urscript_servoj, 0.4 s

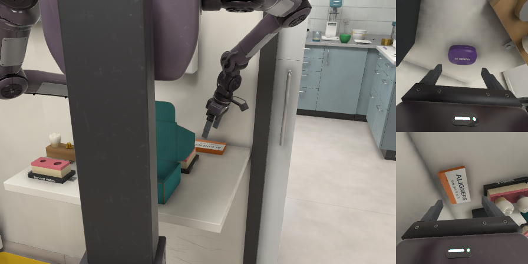R joints 81 34 -124 74 -33 9 67, 553 -180 90, 13 29 -95, -93 38 -1, 95. L joints 24 31 -50 79 -18 -60 88, 570 208 61, 47 19 -86, -37 93 0, 96. Torso joints 946. Base. Camera -711 -164 582, 93 2 -37, 3 -100 2
servoj([1.4092, 0.5948, -2.1654, 1.2855, -0.5763, 0.1649, 1.1654]) # right
rq_move(35) # right
servoj([0.4242, 0.5327, -0.8700, 1.3737, -0.3222, -1.0388, 1.5307]) # left
rq_move(32) # left
set_torso([0.946])
set_base([0.000, 0.000, 0.0000])

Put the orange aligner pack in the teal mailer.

servoj([1.3356, 0.5153, -2.1874, 1.1236, -0.4981, 0.2576, 1.0274]) # right
servoj([0.4230, 0.5337, -0.8709, 1.3757, -0.3212, -1.0388, 1.5303]) # left
set_base([0.000, 0.000, -0.0002])
